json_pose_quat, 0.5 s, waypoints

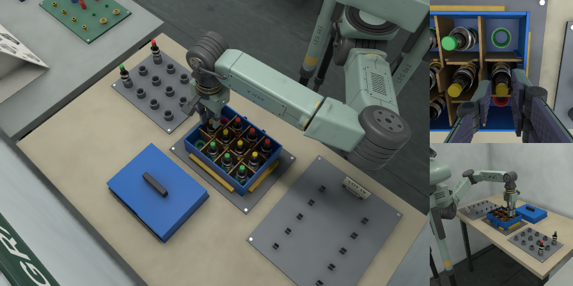R 583 -226 105, 0 0 -100, -13 -99 0, 22. Base. Camera 973 79 890, -38 -29 -88, -57 82 -2
{"arm": {"position": [0.583, -0.226, 0.105], "rotation": [0.001, 0.998, -0.065, 0.001], "gripper": 0.022}, "base": [0.000, 0.000, 0.000]}

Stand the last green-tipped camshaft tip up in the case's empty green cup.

{"arm": {"position": [0.581, -0.298, 0.151], "gripper": 0.032}}
